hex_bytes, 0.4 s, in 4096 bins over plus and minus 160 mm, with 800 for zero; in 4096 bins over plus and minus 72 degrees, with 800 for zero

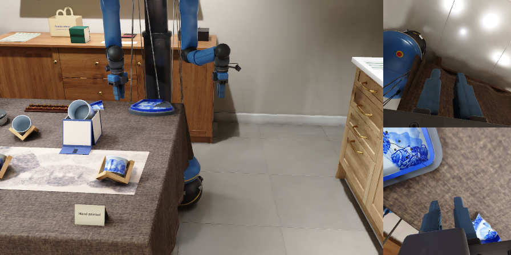R -363 663 1787, 0 100 0, -59 0 -81, 22. L 152 657 1812, 0 100 0, 13 0 -99, 22. Base. Camera 1515, 0 42 91, 100 0 0

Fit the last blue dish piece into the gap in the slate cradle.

4AC9067E77F98023B2C48800800800800800800C37800800800
